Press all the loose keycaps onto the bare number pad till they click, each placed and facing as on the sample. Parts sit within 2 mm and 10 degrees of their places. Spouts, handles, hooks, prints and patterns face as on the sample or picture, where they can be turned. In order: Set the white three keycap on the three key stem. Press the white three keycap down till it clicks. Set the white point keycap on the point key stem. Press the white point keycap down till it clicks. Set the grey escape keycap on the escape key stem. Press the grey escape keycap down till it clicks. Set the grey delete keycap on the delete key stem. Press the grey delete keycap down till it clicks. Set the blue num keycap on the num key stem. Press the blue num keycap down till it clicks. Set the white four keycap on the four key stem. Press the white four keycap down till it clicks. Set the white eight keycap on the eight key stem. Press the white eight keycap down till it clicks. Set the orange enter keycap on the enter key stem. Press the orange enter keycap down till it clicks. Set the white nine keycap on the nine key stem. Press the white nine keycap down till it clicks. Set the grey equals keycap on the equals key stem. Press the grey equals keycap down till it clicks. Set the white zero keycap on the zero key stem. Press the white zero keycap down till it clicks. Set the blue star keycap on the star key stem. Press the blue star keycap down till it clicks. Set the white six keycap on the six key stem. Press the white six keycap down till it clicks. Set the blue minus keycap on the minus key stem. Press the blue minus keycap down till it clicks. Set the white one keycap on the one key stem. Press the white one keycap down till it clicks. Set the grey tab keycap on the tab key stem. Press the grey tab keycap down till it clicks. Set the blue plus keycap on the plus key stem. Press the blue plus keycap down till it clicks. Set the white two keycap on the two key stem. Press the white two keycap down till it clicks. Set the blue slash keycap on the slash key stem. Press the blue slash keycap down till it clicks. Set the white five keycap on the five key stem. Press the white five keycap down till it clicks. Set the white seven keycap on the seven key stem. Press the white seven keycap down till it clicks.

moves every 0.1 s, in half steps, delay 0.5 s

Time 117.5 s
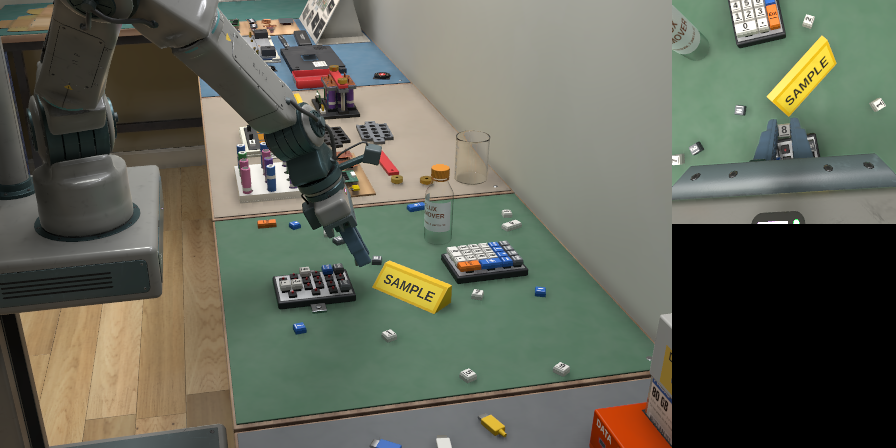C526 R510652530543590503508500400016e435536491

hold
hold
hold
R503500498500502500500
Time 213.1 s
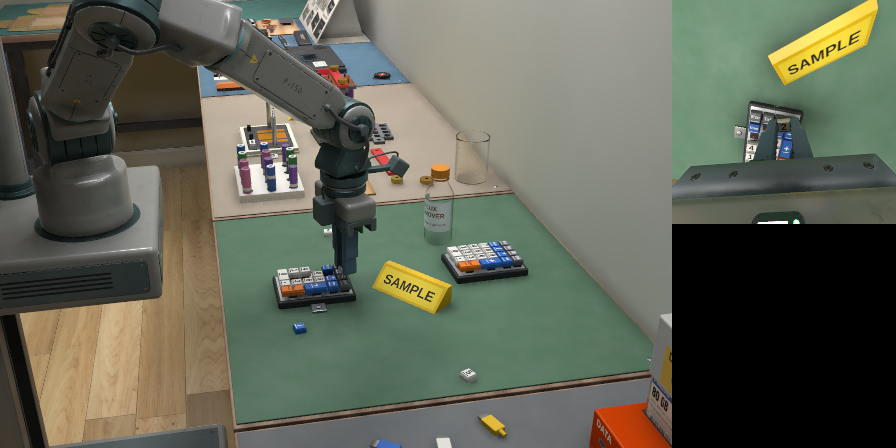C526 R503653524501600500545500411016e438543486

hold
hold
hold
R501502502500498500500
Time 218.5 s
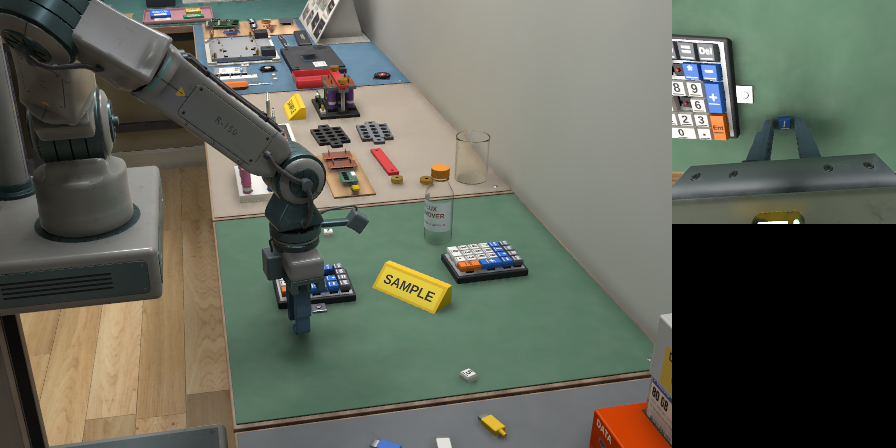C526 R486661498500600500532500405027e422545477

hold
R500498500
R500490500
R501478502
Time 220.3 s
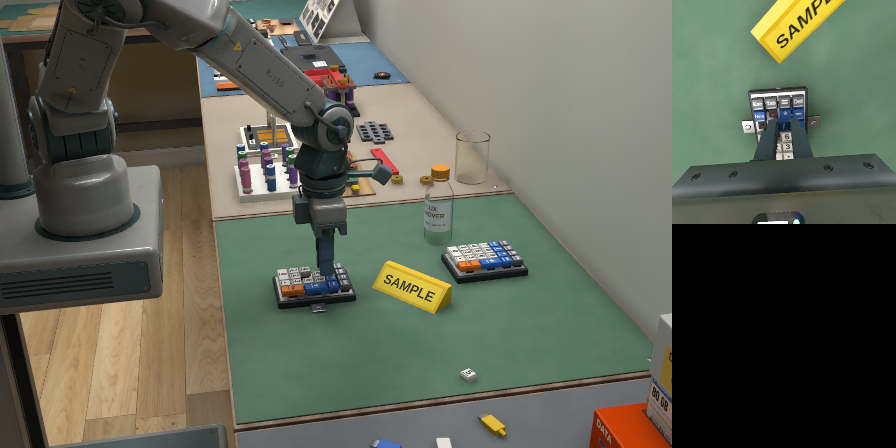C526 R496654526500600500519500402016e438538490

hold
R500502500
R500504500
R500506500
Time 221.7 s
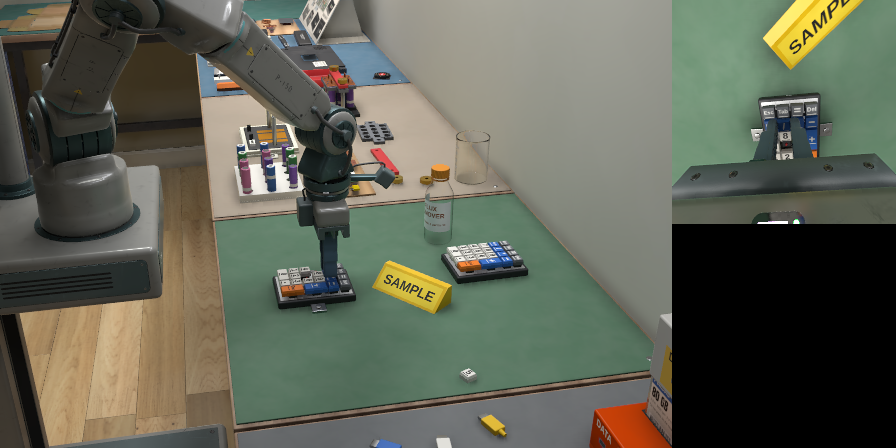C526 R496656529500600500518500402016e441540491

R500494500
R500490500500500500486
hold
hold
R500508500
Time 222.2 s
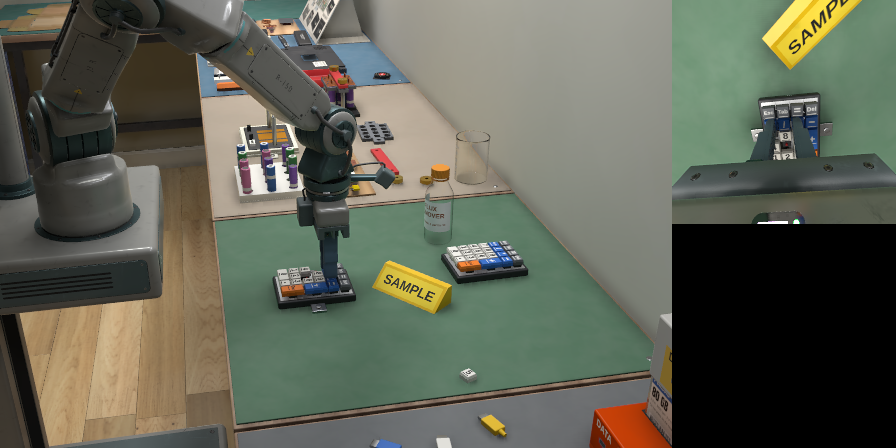C526 R496656529500600500517500401021e441540491

R500518500
R500528500
R500534500
R500536500
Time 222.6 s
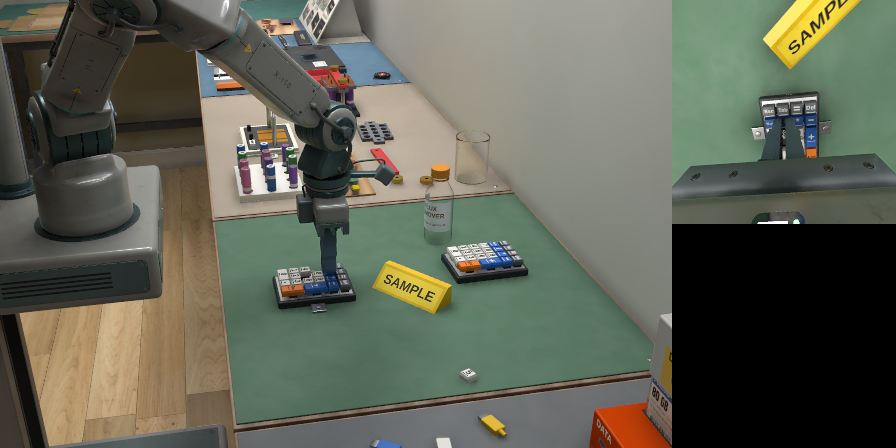C526 R496655529500600500517500401004e440539491

hold
hold
R500532500
R500508500
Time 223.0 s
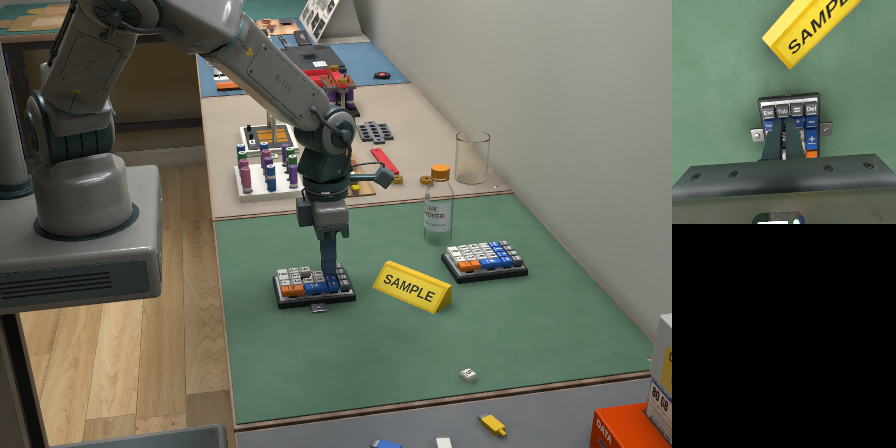C526 R496656529501600500517500401004e442540491

R502486499
R506478491500498500500
R513480481500496500523
R530490460500492500500
R548496440500488500500
R562498419500484500500
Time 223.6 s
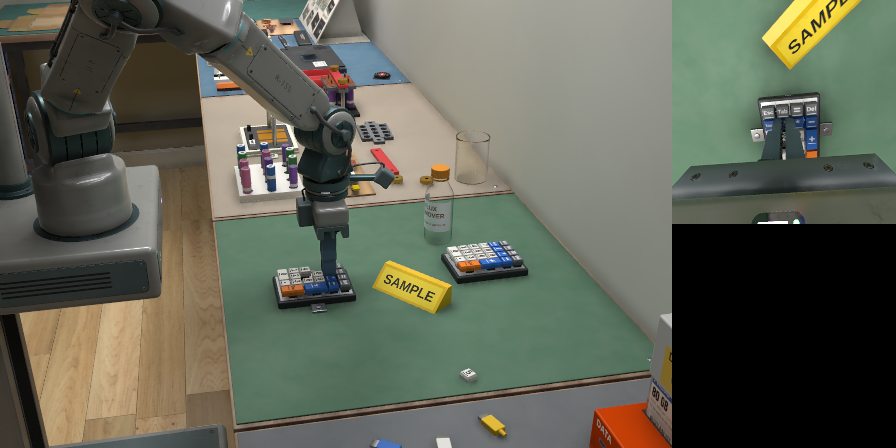C526 R496657529501600500517500401004e441540491

R573500404500482500500
R578500397500482500500
R578500397500482500500
R578500397499480498500
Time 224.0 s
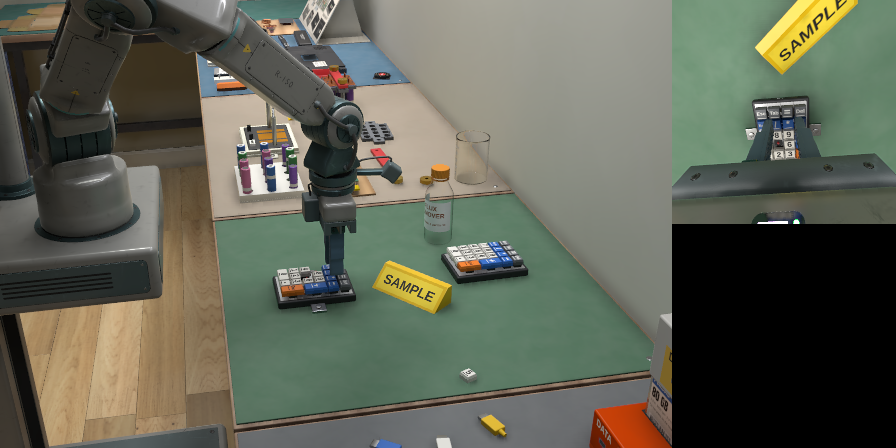C526 R498653526500600500519500402027e439541489

R580502399499480498500
R576502401499482498500
R573504407497482500500
R562516422497484500500
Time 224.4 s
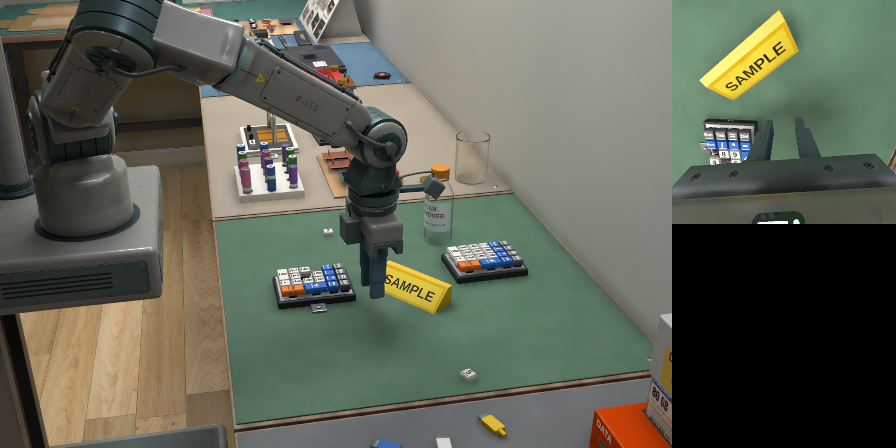C526 R515652505500600501532501405027e441551481

R547530443499488498500
R528532464499494498500
R514522482
R508510494
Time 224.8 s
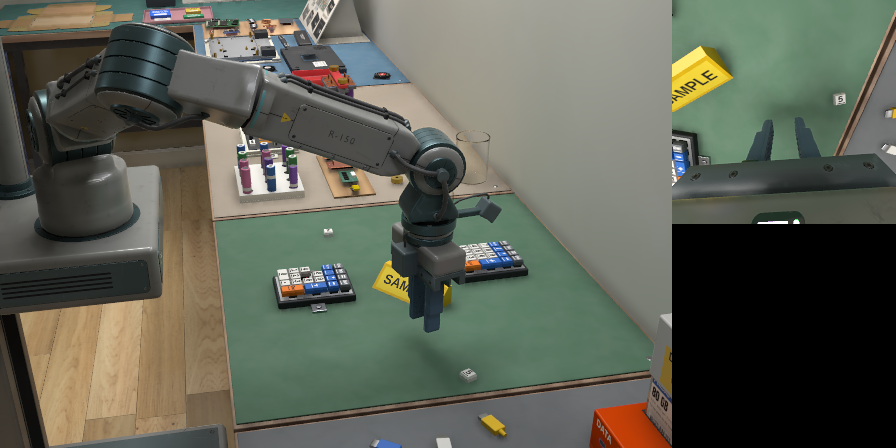C526 R529653486500600501544501410027e448565477

hold
hold
hold
R499508498500496500500
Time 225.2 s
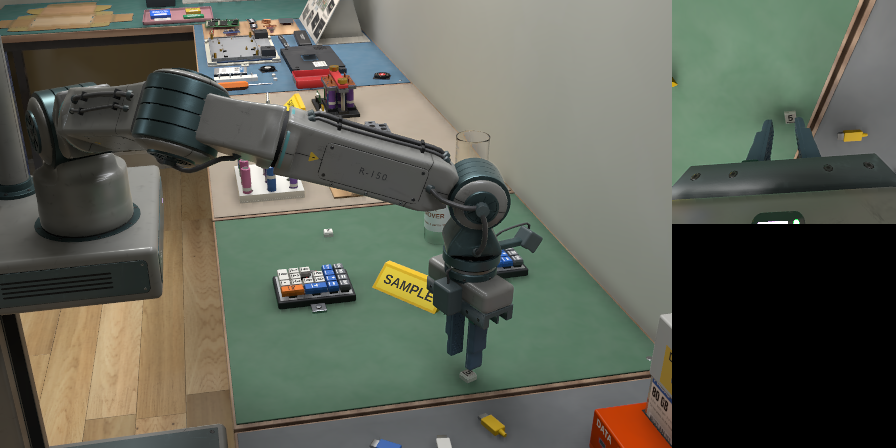C526 R541658470500600501553501415027e456577477

R499516498500494500500
R500516497
R500510500
R500506500
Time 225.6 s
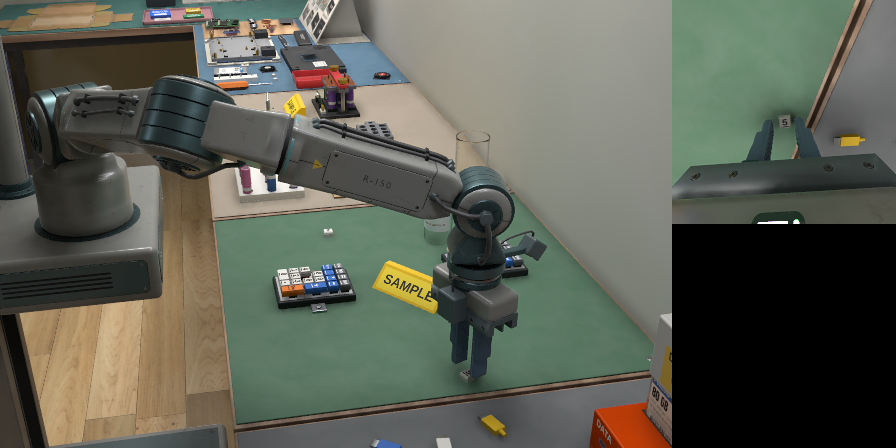C526 R542659469500600500553500415027e457578478

R500504500500500500484
hold
hold
hold
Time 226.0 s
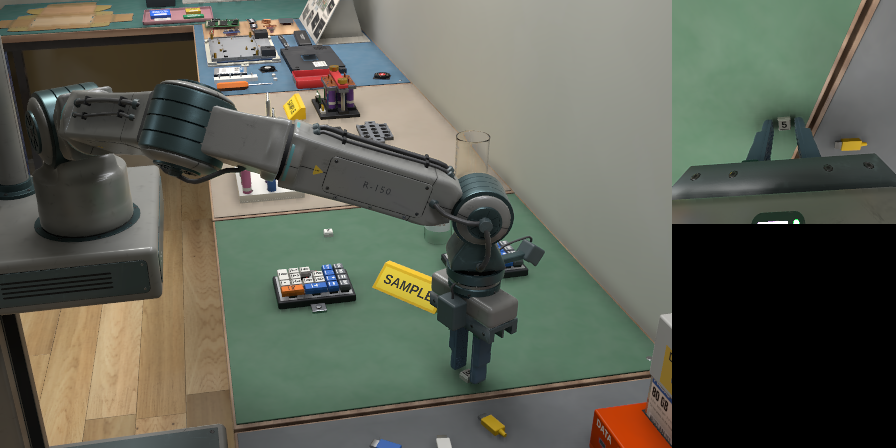C526 R542661469500600500555500416027e457580477

R498498501
R498488501
R498478501
R493468508
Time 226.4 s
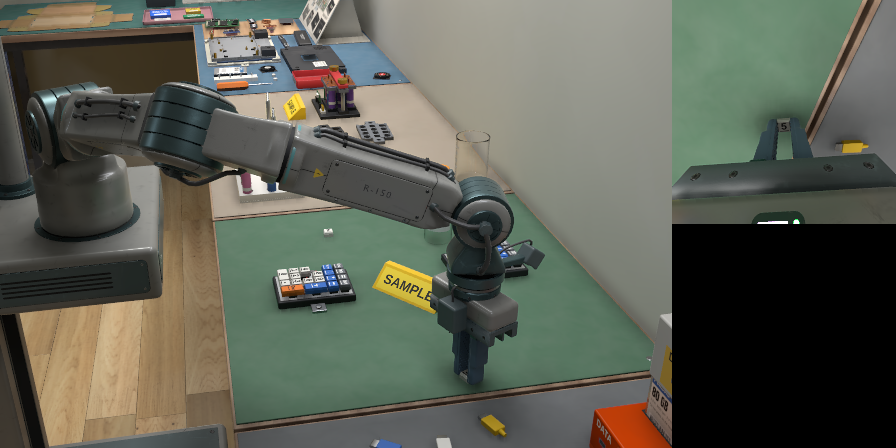C526 R542662469500600500555500416016e457580477

R485464516500504500500
R469466533500508500500e474450499
R454476549500510500500
R437486566500512500500
R427494579501516502500
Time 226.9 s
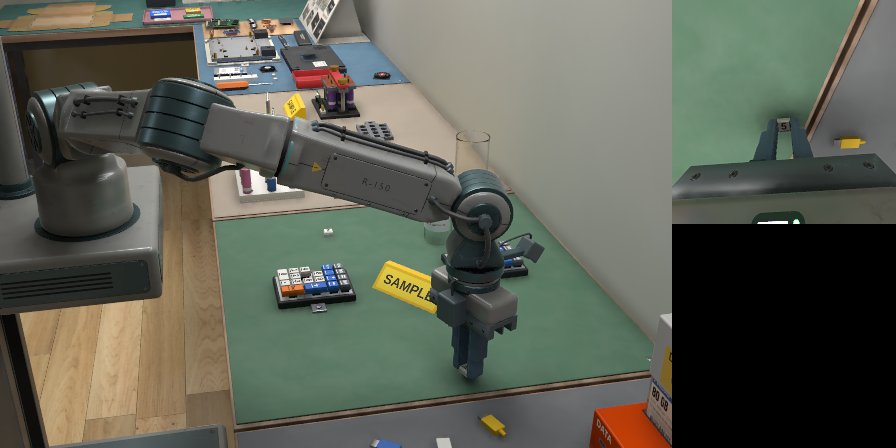C526 R541659469500600500555500416016e456579477

R421498585501518502500
R421498585501518502500
R421498585500516500500
R421500585502516499500
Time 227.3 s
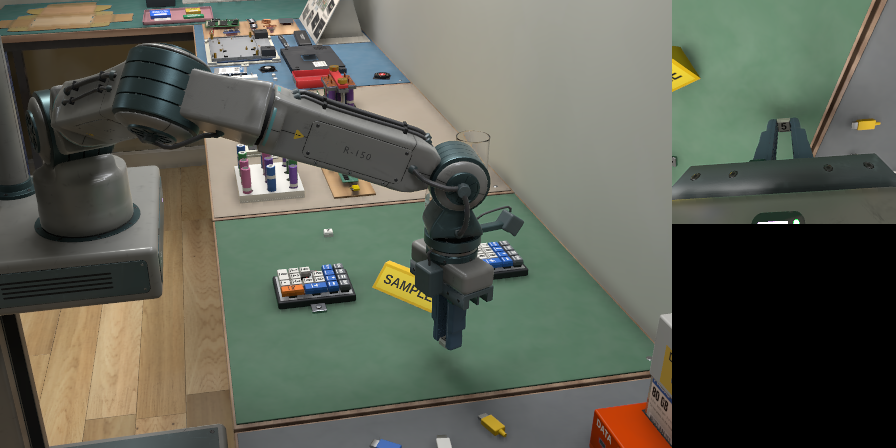C526 R534653478501600499550499413016e451569477

R421500585503518500500
R422498583501518502500
R425498583501516502500
R428500581501516502500
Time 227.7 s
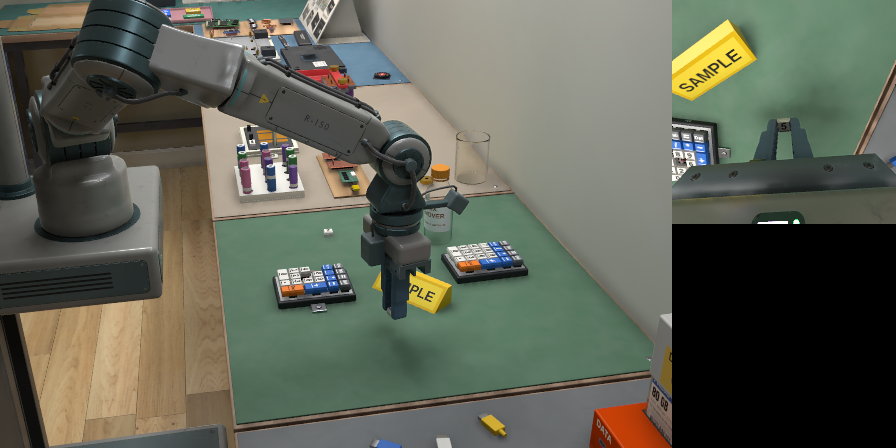C526 R517653495500600499539499408016e441556478

R440506564501514502500e497462537
R456510548500510500500
R473510530
R485508516501502502500
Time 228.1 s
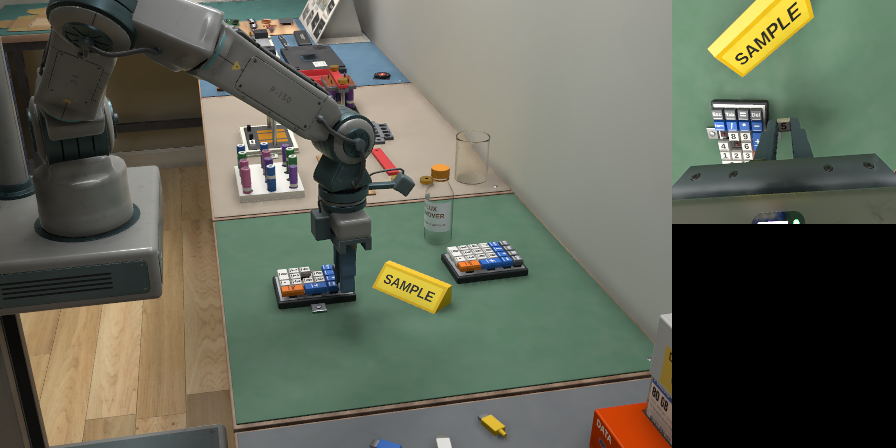C526 R500653513500600499527499404016e435544483

hold
hold
hold
R501502502
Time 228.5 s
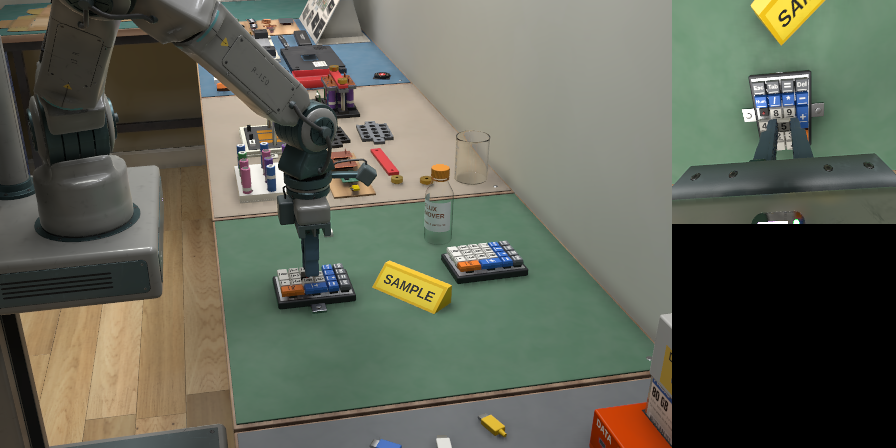C526 R489654526500600499518499402016e434536491

R501504502
R502508499
R499508498
R500506500
hold
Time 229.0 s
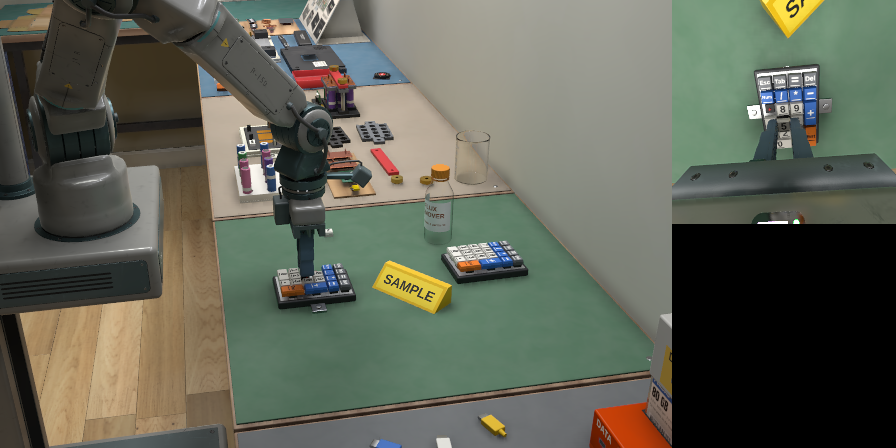C526 R488655527500600500517500402016e435536491

hold
R500500500502500499510
R500500500502500499505
R500500500
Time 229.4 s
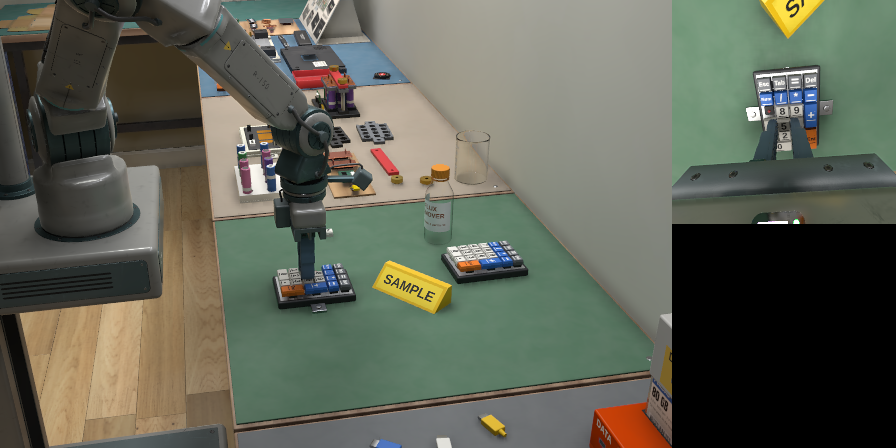C526 R488656527500600500518500402016e436536491

hold
hold
hold
hold
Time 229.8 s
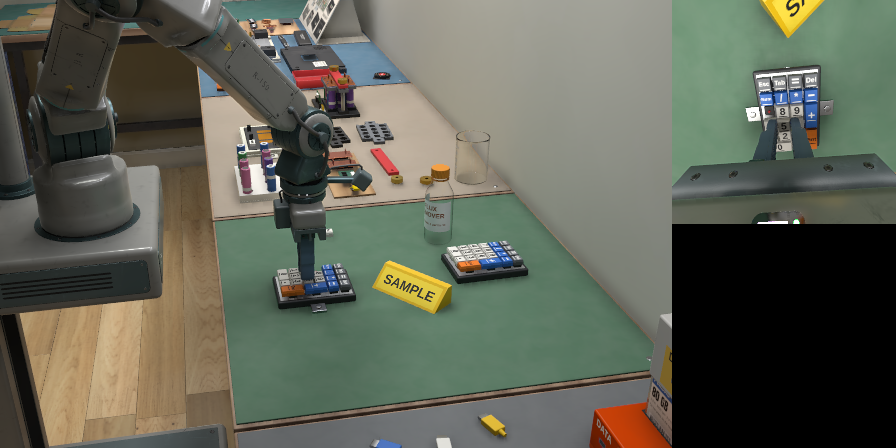C526 R488656527500600500518500402026e436536491

R500494500
R500490500500500500486
hold
R500498500
hold
R500502500
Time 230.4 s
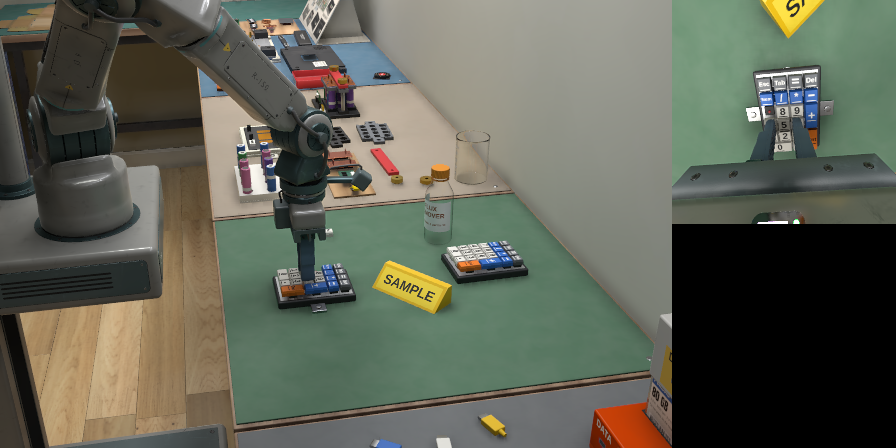C526 R488656527500600500518500402021e435537491

R500510500
R500518500
R500526500
R498532501
R498534501
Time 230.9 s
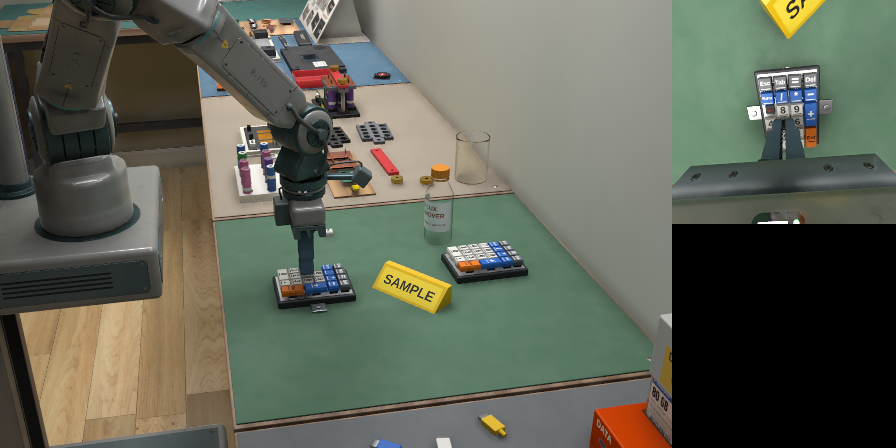C526 R488655527500600500517500402004e435536491

hold
hold
R500508500
R498484501
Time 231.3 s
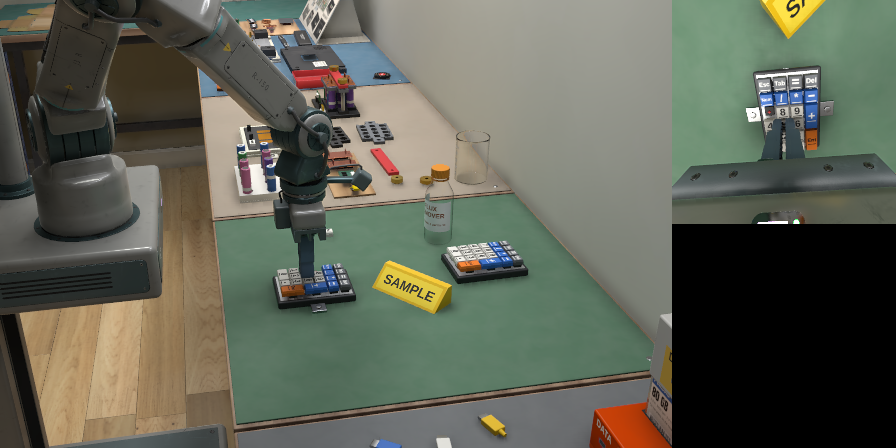C526 R488657527500600500518500402004e436537491

R500478510500500500500
R502482526500500500523
R511492552500502500500
R513494575500504500500
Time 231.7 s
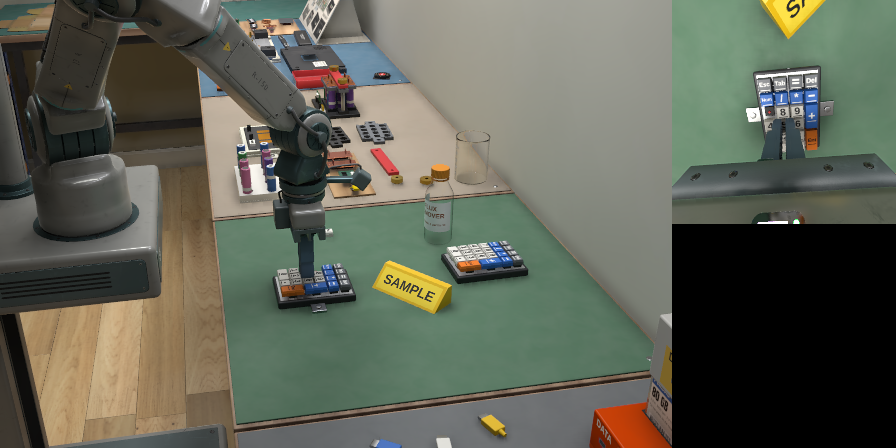C526 R488657527501600500518500402004e436537491

R516496603500504500500
R521500619500506500500
R521502623500506500500
R518502619500504500500
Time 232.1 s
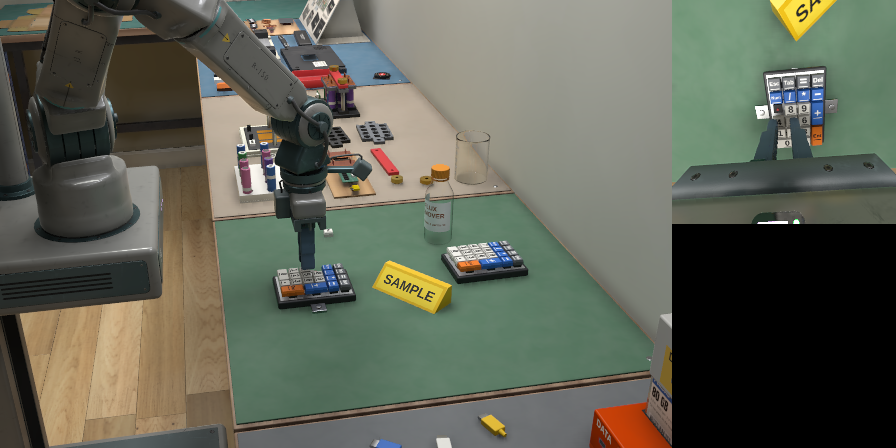C526 R488653531500600500517500402027e435535493

R515516598500504500500
R512532573
R508532544500502500500
R502520523
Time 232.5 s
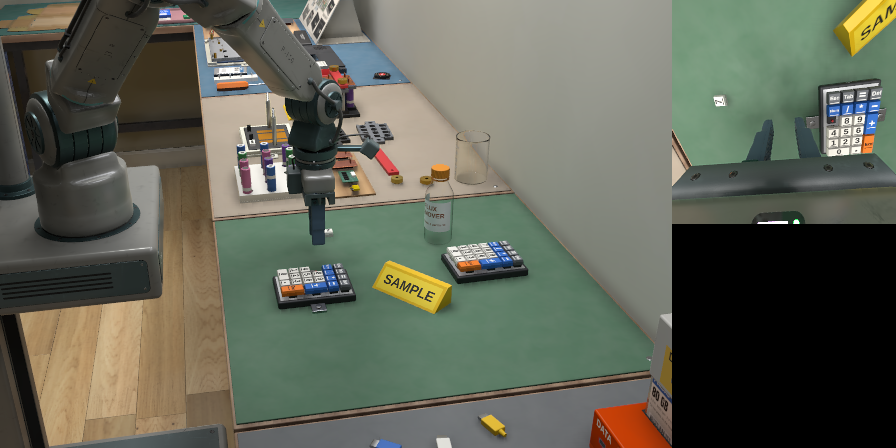C526 R492653553500600500513500401027e447535503

R502510509
hold
hold
hold
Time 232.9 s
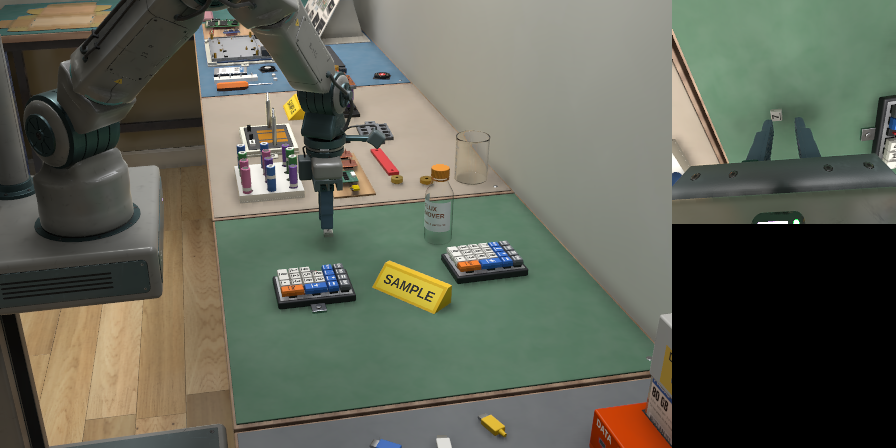C526 R495657573499600500511500401027e461539515

R499508498
R500516497
R502518499
R501512502
R500506500e504512489
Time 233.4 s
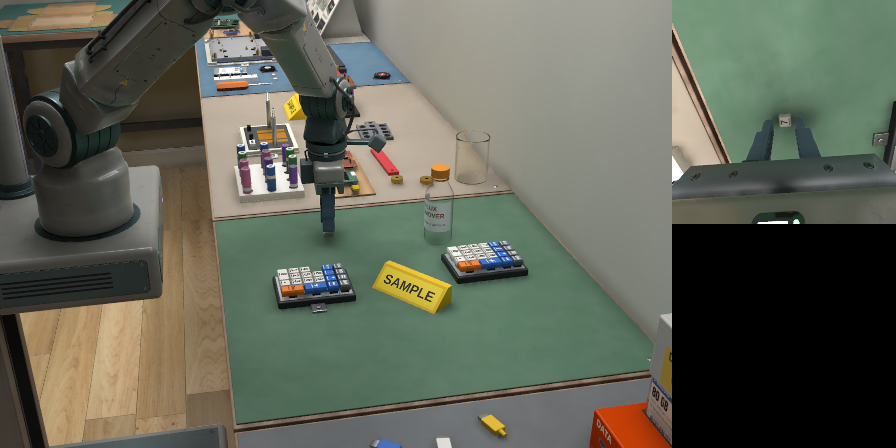C526 R495659575500600500511500401027e464541518

R500502500500500500484e504514482
Re503510488
R500500500
hold
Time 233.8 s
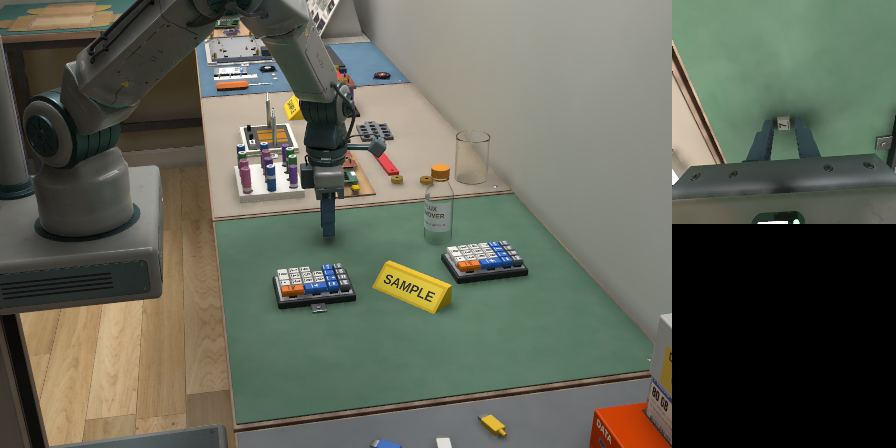C526 R495662574500600500511500401027e466542518

R500498497
R500490500
R500478500
R498468494500506500500
